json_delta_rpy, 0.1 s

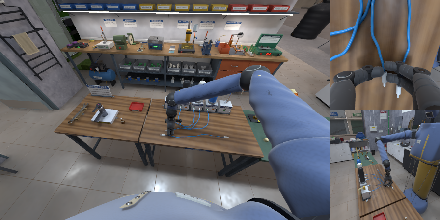R 664 -25 15, 0 0 -100, -100 3 0, 1, tips 0 -14 158, 15 6 160, -15 13 159. Base. Camera 138 -1 857, 67 3 -74, 4 -100 0

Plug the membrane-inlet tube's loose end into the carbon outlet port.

{"arm": {"position": {"x": 4.4, "y": -5.8, "z": 9.1}, "rotation": {"roll": -0.2, "pitch": 0.0, "yaw": -3.0}, "grip": 0.00, "thumb": {"thumb_x": 0.0, "thumb_y": -2.0, "thumb_z": 2.0}, "index": {"index_x": 0.0, "index_y": 1.0, "index_z": 1.0}, "middle": {"middle_x": 0.0, "middle_y": 1.0, "middle_z": 1.1}}}
